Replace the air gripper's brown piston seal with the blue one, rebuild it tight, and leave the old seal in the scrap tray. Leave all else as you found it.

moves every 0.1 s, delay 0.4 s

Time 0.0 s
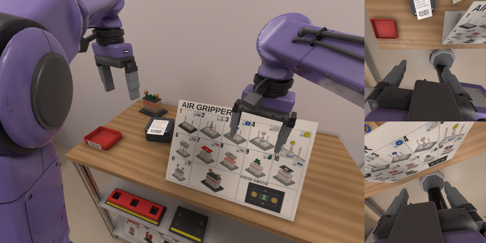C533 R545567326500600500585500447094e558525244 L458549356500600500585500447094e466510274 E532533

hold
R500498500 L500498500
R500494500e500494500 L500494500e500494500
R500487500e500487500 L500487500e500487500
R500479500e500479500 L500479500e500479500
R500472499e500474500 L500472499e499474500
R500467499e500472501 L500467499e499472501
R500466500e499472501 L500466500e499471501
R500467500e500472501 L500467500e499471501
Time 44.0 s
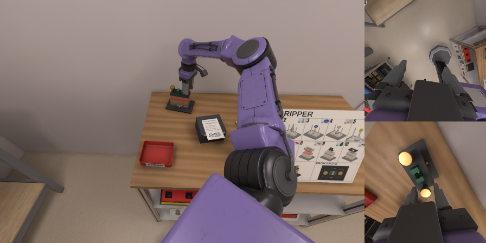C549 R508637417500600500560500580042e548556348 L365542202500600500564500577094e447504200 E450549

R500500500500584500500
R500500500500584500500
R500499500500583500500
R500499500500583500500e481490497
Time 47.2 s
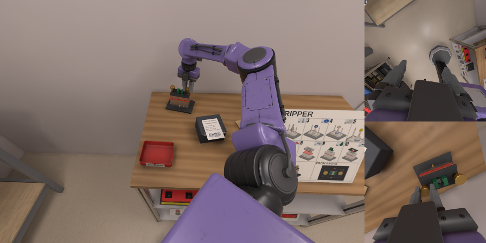C549 R508637417500600500406500534024e552562348 L365542202500600500564500577094e447504200 E450549

hold
hold
hold
R500493499
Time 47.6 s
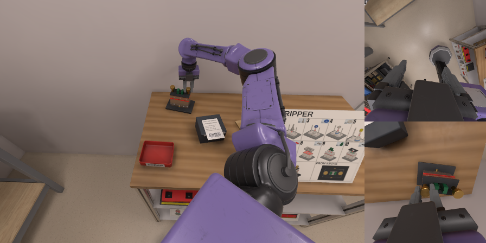C549 R509636417500600500400500495024e553563348 L365542202500600500564500577094e447503200 E450549

R500487499500503500500
R503479496500520500500
R507477491500539500500
R511488486500555500500e523498493
R515505481500563500500
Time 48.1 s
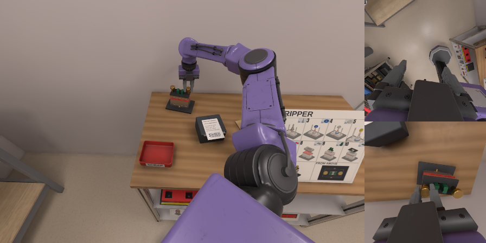C549 R508636417500600500400500494024e553563348 L365542202500600500564500577094e447504200 E450549

R516521480499566500500
R516529480499567500500
R515533480499567500500
R514534480500567500500
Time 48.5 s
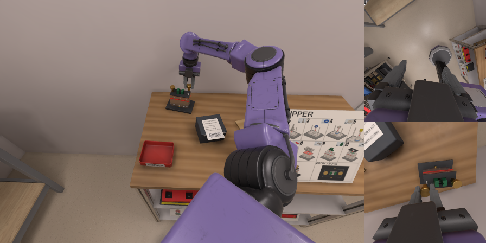C549 R510630415500600500403500525024e557561347 L365542202500600500564500577094e447504200 E450549

R514534480500567500500
R514534481500567500500e519517492
R513535483499567500500e515517494
R511536485499565500500
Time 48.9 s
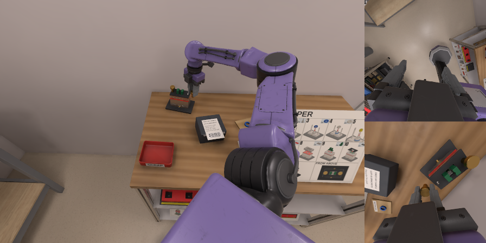C549 R515637409500600500443500582024e565564344 L365543202500600500564500577094e447504200 E450549

R508531489499555500500
R505524493500542500500
R502514496500526500500
R501507498
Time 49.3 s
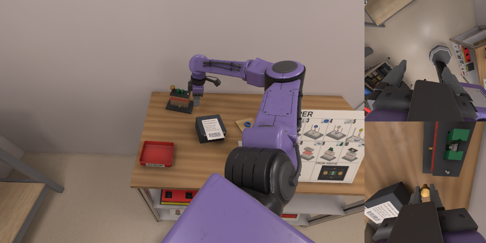C549 R519648404500600500511500599024e571568342 L365542202500600500564500577094e447504200 E450549

hold
R500501500500502500500
R500500500
hold
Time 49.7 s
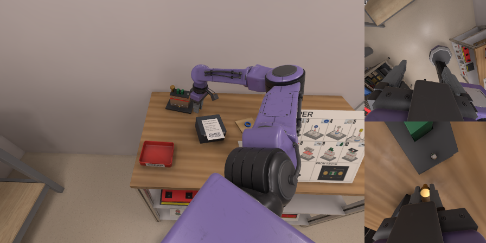C549 R521657401500600499559501581024e572570342 L365543202500600500564500577094e447504200 E450549

R500500500
R500507500
R501514500501501500500
R501515499
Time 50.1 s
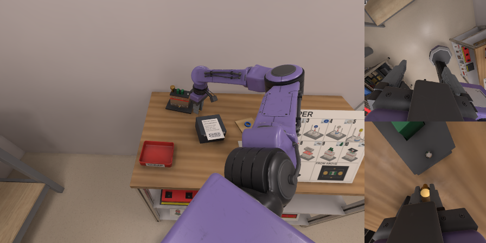C549 R522658401500600499563501578024e572570342 L365543202500600500564500577094e447504200 E450549

R500512500
R500507500
R500504500500500500518
hold
hold
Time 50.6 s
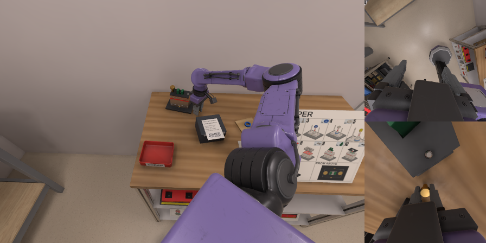C549 R522661401500600500563500578024e571570343 L365543202500600500564500577094e447504200 E450549

hold
hold
hold
R500488500
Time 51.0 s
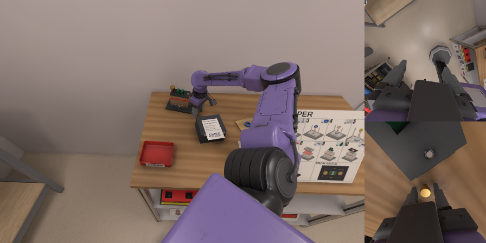C549 R522663401500600500563500577042e570569343 L365543202500600500564500577094e447504200 E450549

R499477500500503500500
R494466500500519500500
R487461501500538500500
R478461502500554500500
R471463503500562500500e481474507
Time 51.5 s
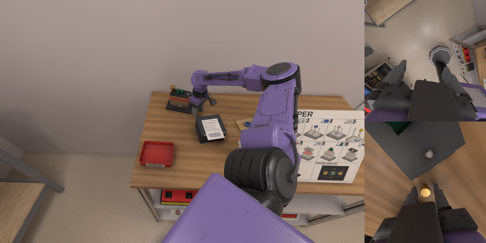C549 R522661401500600500563500577042e570569343 L365543202500600500564500577094e447504200 E450549

R465467504500565500500e471469510
R462470506500565500500e464467510
R461472509500566500500e459467509
R462472512500566500500
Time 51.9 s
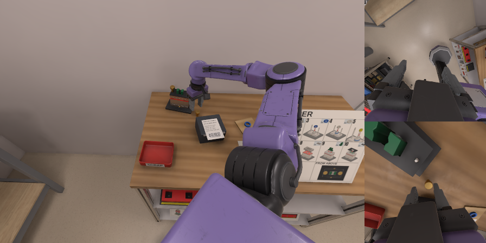C549 R517650401500600500588500548042e571568342 L365542202500600500564500577094e447504200 E450549

R464472518500566501500
R466472523500565501500
R470472527500565501500e448486505
R473473531500565500500e448494503
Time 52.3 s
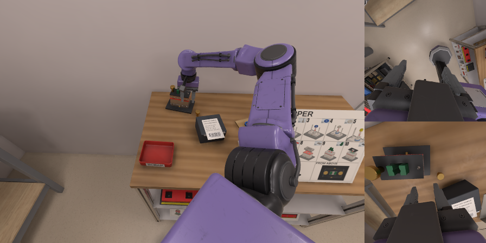C549 R506640403501600500598499479042e562558345 L365542202500600500564500577094e447504200 E450549

R475475535501565500500e446505504
R476480536501564500500
R480490529501554500500
R485500520501541501500
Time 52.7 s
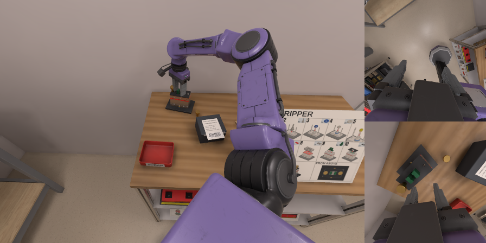C549 R496632410501600500561499421042e546550347 L365542202500600500564500577094e448503200 E450549

R492504511501525501500
R497504505
hold
hold
